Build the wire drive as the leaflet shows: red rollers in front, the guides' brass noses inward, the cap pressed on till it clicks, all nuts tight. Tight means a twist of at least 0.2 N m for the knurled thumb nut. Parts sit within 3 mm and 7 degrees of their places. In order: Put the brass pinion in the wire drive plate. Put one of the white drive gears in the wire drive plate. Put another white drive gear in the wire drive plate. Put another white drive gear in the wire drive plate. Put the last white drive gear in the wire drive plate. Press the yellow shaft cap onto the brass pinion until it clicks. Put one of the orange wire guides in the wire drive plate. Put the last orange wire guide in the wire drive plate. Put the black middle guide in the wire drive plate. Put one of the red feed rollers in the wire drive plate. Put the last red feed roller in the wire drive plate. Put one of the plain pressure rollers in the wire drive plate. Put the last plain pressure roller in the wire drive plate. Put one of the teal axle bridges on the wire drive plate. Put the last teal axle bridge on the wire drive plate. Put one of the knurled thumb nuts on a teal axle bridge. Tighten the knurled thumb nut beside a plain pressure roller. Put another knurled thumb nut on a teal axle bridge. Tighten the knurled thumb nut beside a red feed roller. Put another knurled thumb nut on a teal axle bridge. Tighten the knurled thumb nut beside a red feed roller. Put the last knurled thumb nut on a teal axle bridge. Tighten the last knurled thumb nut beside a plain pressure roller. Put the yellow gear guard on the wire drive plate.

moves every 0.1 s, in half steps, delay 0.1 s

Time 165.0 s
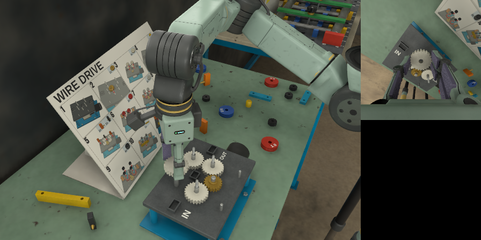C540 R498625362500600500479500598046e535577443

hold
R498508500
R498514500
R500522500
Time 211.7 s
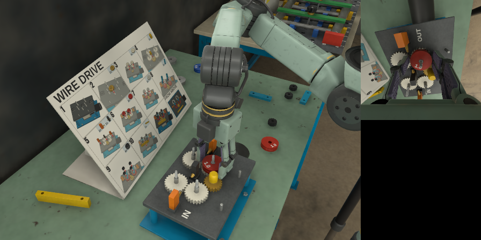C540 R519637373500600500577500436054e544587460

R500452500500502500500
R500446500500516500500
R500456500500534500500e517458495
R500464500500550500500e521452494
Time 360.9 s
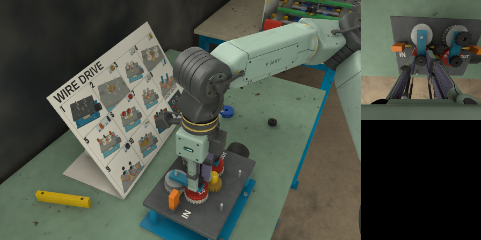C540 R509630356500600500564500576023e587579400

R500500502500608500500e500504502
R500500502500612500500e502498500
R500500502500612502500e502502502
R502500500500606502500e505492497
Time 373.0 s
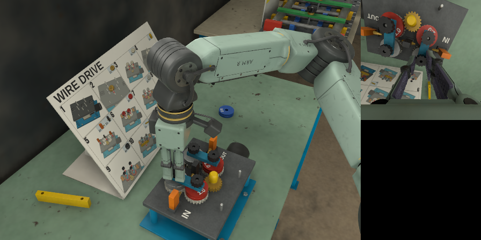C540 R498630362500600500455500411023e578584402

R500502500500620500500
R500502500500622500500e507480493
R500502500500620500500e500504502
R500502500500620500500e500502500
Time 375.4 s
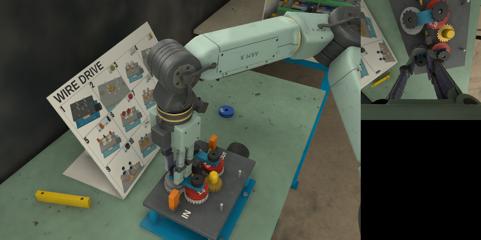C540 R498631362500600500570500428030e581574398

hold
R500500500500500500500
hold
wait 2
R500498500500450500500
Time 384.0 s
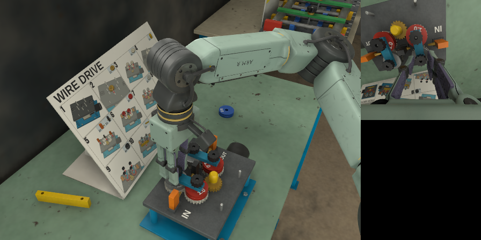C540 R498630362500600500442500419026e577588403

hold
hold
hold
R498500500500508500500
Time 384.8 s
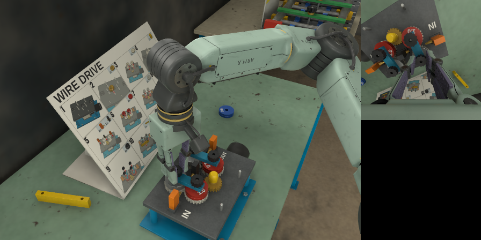C540 R498630362500600500408500461023e578583401

R498500500500624502500e510472490
R498500500500618502500e505488495
R498500500500622500500e502496500
R500500500500620500500e500502502
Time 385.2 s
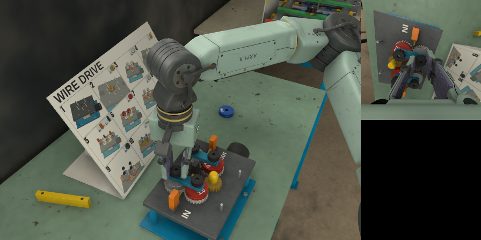C540 R498630362500600500412500548023e580578400

R500500500500622500500e502498500
R500500500500620500500e500502500
R500500500500620500500e502498500
R500500500500622500500e500502502
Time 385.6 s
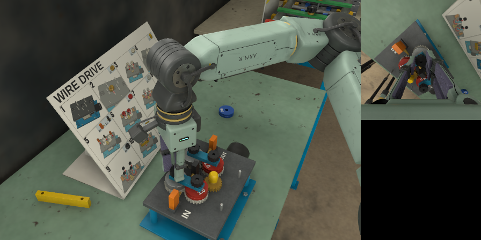C540 R498630362500600500471500596023e580579400

R502500500500622500500e500502500
R502500500500622500500e502498500
R502500500500620500500e500502500
R502500500500622500500e502496498
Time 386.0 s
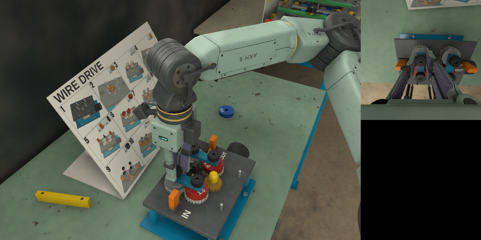C540 R498630362500600500566500575023e580579400

R502500500500620500500e498502500
R502500498500622500500e497510505
R502500498500620500500e498502500
R500500498500622500500e498498498
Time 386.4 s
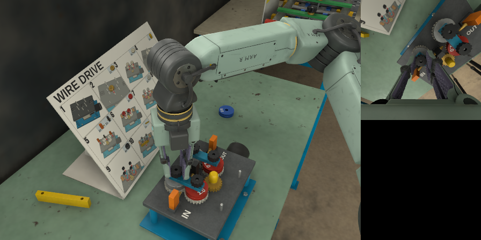C540 R498630362500600500600500507023e580579400

R500500498498620500500e504492497
R500500498498614500510
R500500498500574500507
R500500498500526500500
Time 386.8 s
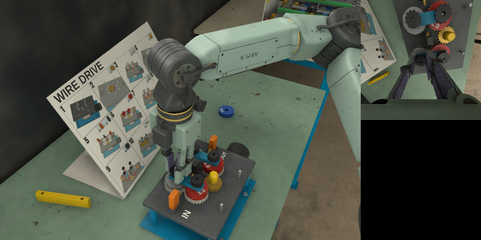C540 R498630362500600500571500429028e581575398

hold
hold
hold
hold
R500500500500454500500e492528512
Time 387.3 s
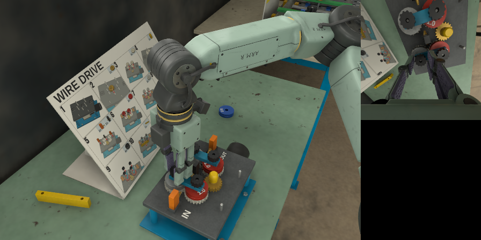C540 R498630362500600500569500428031e581574398

R500502500500408500500
R500502500500390500500
R500500500500390500500
R500500500500388500500
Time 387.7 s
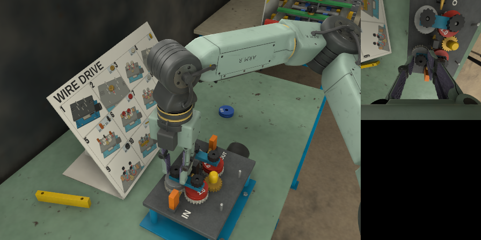C540 R498630362500600500598500483031e578584402

R500502500500390500500e489526506
R500500500502388500500e495512503
R500498500502386500500e500498500
R500500500500390500500e500500500
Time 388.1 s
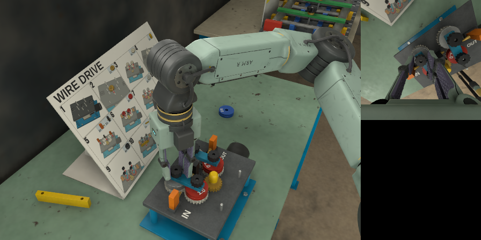C540 R498630362500600500580500560030e577587403

R500502500500388500500e502498500
R500500500500388500500e500500500
R500500500500390500500e502494498
R500500500500388500500e500500500
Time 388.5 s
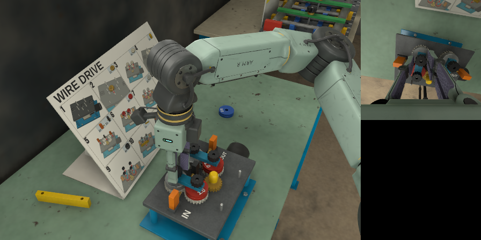C540 R498630362500600500521500598030e577587403

R500500500500388500500e498508502
R500500500500388500500e498502500
R500500500500388500500e498504500
R500500500500388500500e500496498
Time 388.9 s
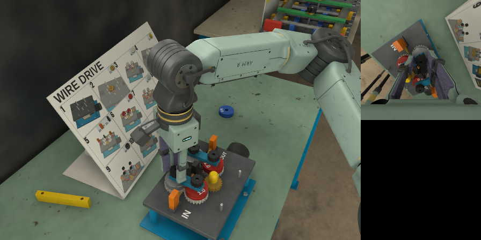C540 R498630362500600500433500575031e577588403

R500500500500390500500e502498500
R500500502500390500500e502494498
R500500500500392500500e500500500
R500500500500390500500e500496498
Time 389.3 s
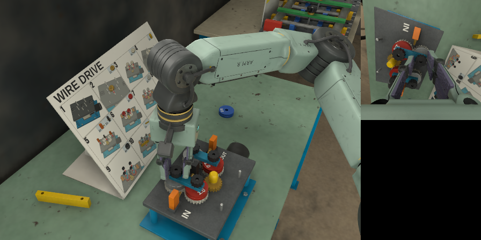C540 R498630362500600500401500512030e577587403

R500500500500388500500
R500500500502388500500e498500500
R500500500500398500469e500498500
R500500500500434500500
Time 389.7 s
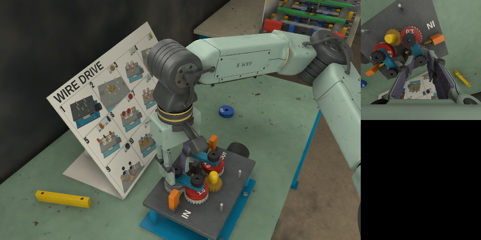C540 R498630362500600500429500430031e577588403

R500500500500474500500
hold
hold
hold
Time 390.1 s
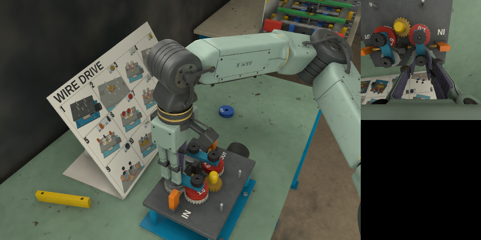C540 R498630362500600500445500417024e577589403

R500500500500508500500
R500500500500546500500
R500500500500586500500
R500500500500604500500
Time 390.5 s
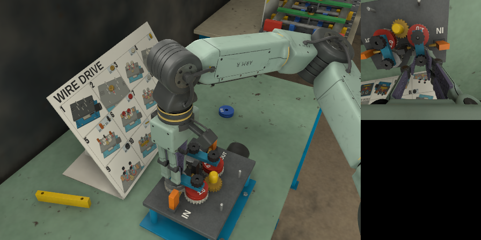C540 R498630362500600500427500432023e578585402

R500500500500610500500
R500500500500610500500e510470490
R500500500500610500500e503484493
R500500500500610500500e498502500
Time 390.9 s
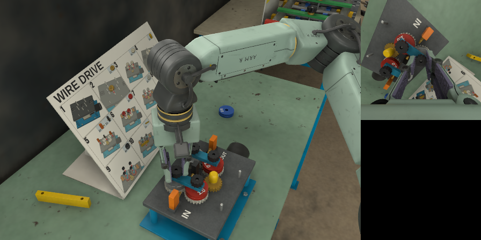C540 R498631362500600500400500505023e580579400

R500500500500614500500e500496498
R500500500500610500500e498502500
R500500500500610500500e502494498
R500500500500612500500e500500500
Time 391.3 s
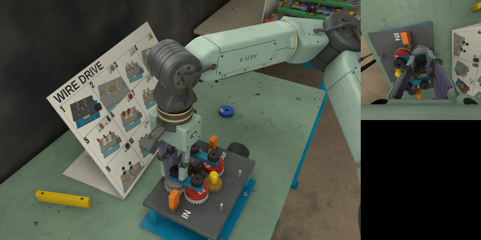C540 R498631362500600500428500569023e580579400

R500500500500612500500e500500500
R500500500500610500500e498506502
R500500500500612500500e500500500
R500500500500612500500e500500500
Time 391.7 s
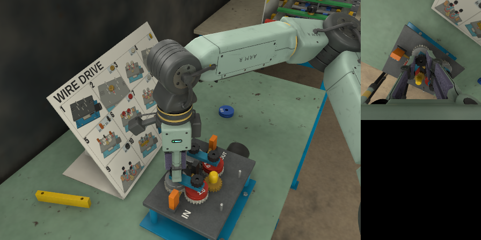C540 R498631362500600500512500599023e580579400

R500500500500614500500e502494498
R500500500500612500500e500500500
R500500500500610500500e498506502
R500500500500610500500e500500500
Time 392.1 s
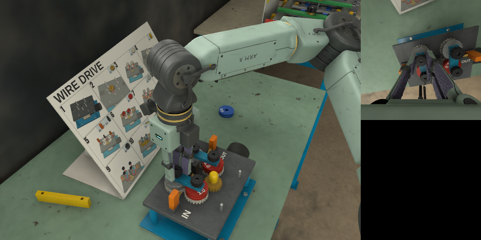C540 R498631362500600500581500559023e580579400

R500500500500612500500e500500500
R500500500500614500500e502496498
R500500500500604500500e502494498
R500500500500568500500
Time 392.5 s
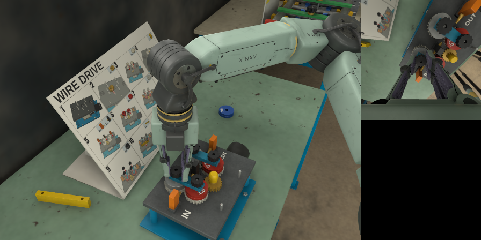C540 R498631362500600500598500482024e580578400

R500500498500528500500
R500500498
hold
R500500498500502500500
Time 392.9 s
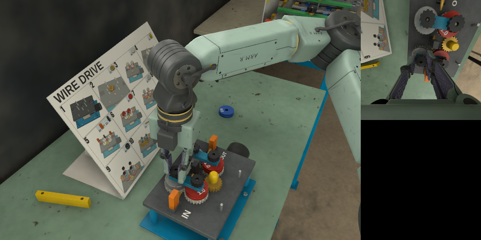C540 R498631362500600500592500462023e580577400

R500500498500512500500e498502500
R500500498498522500500
R500500498498528500500
R500500500500528500500
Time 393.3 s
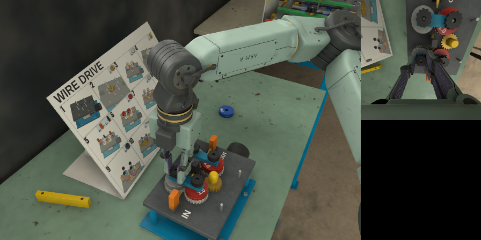C540 R498631362500600500588500453024e580577400

R500500500500518500500
hold
hold
R500500500500502500510
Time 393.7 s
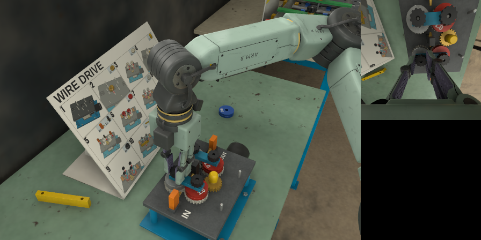C540 R498631362500600500583500444023e581576399

R500500500500502500508
hold
hold
hold
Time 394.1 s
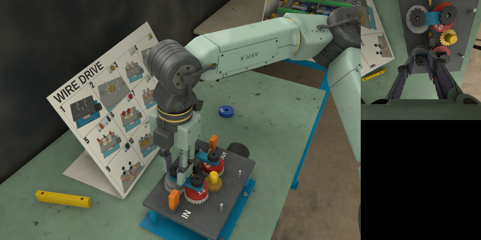C540 R498631362500600500583500444031e581576399

hold
R500474500500496500500
R498450498500488500500
R491440496500468500500
R478448490500448500500
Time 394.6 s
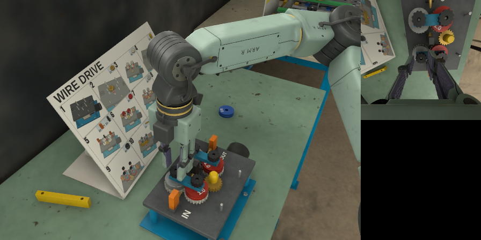C540 R498624362500600500586500450031e580573398

R449482482500438500500
R423516471500434500500e405530494
R403540462502430500500e390540489
R396550460502428500500e386544480
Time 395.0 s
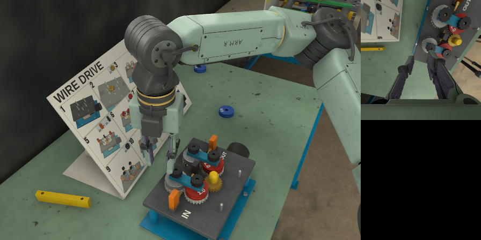C540 R485622357500600500600500493031e562579396

R393554466500426500500
R391556475500424502500
R394554491500424502500
R399552506500424502500
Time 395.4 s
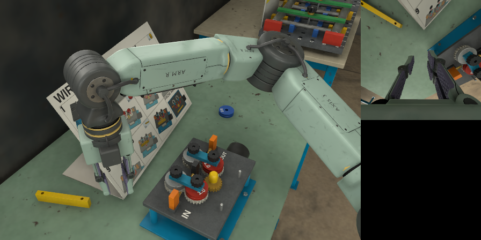C540 R466631352501600500592499540031e545586391

R403552523500424502500
R408550539501424504500
R414548550501428504500
R421544554501434504500
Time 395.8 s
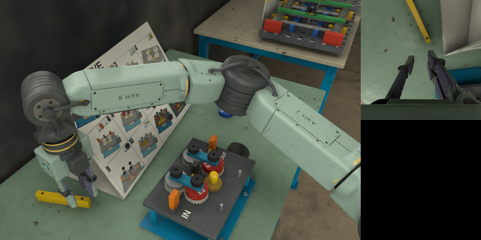C540 R445642356501600500556500583031e529594383

R434538548500446502500
R452528536502460502500
R475516519503478504500
hold
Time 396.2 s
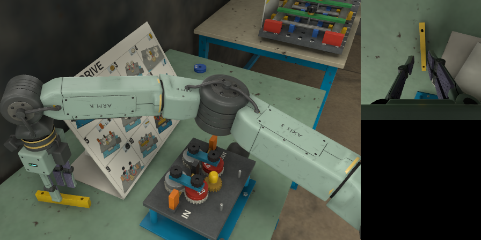C540 R431650365501600500517500598031e519600374

R498500502
hold
R498502502
R498516502
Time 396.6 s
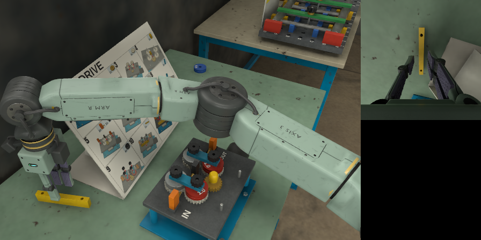C540 R430650366500600500516500599031e520600375

R496530503
R498532502
R498526500
R500522500
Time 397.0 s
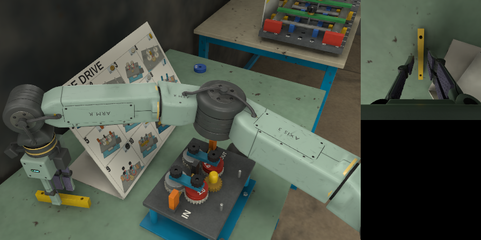C540 R430656366500600500516500599031e520603375

R500520500
hold
R500504500
hold
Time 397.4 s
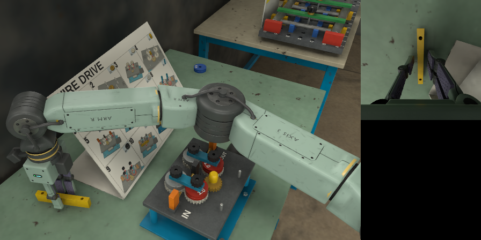C540 R430659366500600500516500599031e520604376

R500500500500500500469
hold
hold
hold
hold
